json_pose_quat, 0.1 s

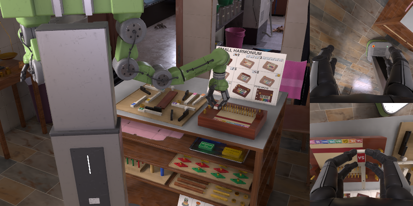R 197 -602 908, 0 1 -100, 53 85 1, 17, tips 18 -17 146, 18 16 145, -18 16 145, -18 -17 145. L 398 348 1011, 0 0 -100, 0 -100 0, 126, tips 18 74 147, 18 -74 147, -18 -74 147, -18 74 147. Base. Camera -1350 -281 1715, 89 0 -45, -2 -100 -4
{"right": {"position": [0.197, -0.602, 0.908], "rotation": [0.001, -0.278, -0.961, -0.005], "gripper": 0.017, "thumb": [0.018, -0.017, 0.146], "index": [0.018, 0.016, 0.145], "middle": [-0.018, 0.016, 0.145], "ring": [-0.018, -0.017, 0.145]}, "left": {"position": [0.398, 0.348, 1.011], "rotation": [0.000, -1.000, 0.000, 0.000], "gripper": 0.126, "thumb": [0.018, 0.074, 0.147], "index": [0.018, -0.074, 0.147], "middle": [-0.018, -0.074, 0.147], "ring": [-0.018, 0.074, 0.147]}, "base": [0.000, 0.000, 0.000]}

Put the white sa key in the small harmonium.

{"right": {"position": [0.193, -0.612, 0.900], "rotation": [-0.001, -0.282, -0.960, 0.000], "gripper": 0.002, "thumb": [0.018, -0.006, 0.142], "index": [0.018, 0.000, 0.139], "middle": [-0.018, -0.001, 0.138], "ring": [-0.018, 0.000, 0.139]}}
